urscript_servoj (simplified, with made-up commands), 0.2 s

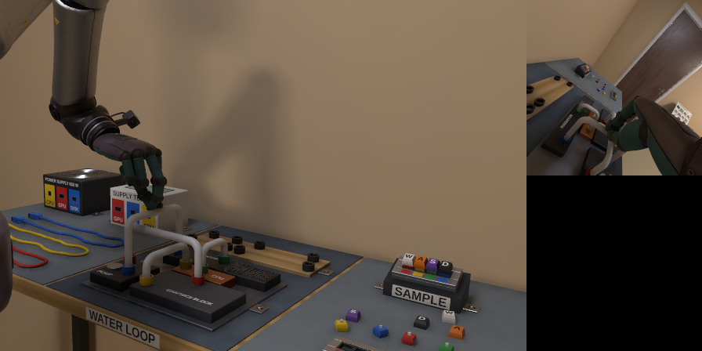R joints -26 50 31 95 118 -98 -22, 435 189 129, 10 -35 -93, 26 -90 36, 0, tips 15 42 124, 24 50 126, 7 53 124, -10 41 60, -22 40 55. Torso joints 691. Camera 20 -558 328, 65 74 -17, 75 -66 4
servoj([-0.4624, 0.8796, 0.5470, 1.6532, 2.0628, -1.7023, -0.3914])
rq_move(255)
set_thumb([0.015, 0.042, 0.124])
set_index([0.024, 0.050, 0.126])
set_middle([0.007, 0.053, 0.124])
set_ring([-0.010, 0.041, 0.060])
set_little([-0.022, 0.040, 0.055])
set_torso([0.691])

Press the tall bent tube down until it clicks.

servoj([-0.4559, 0.8691, 0.5519, 1.6597, 2.0669, -1.6943, -0.3967])
rq_move(218)
set_thumb([0.015, 0.032, 0.125])
set_index([0.025, 0.063, 0.127])
set_middle([0.007, 0.062, 0.125])
set_ring([-0.010, 0.041, 0.062])
set_little([-0.021, 0.039, 0.058])
